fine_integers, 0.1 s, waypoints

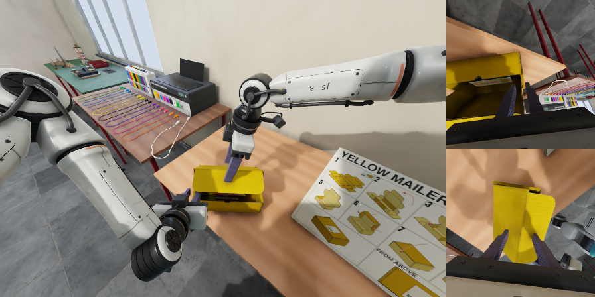R 466 -2 201, 0 20 -98, -100 0 0, 66. L 421 114 123, 79 0 -61, 0 100 0, 26. Base. Camera 153 4 574, 74 3 -67, 4 -100 0
46555,-205,20127,-21132,21144,2196,6599,42146,11437,12282,-66,22260,-27,2601,0,0,0

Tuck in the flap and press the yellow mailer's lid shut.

46530,-211,20130,-21123,21142,2192,6602,40809,11924,12589,66,22952,288,2601,0,4,1
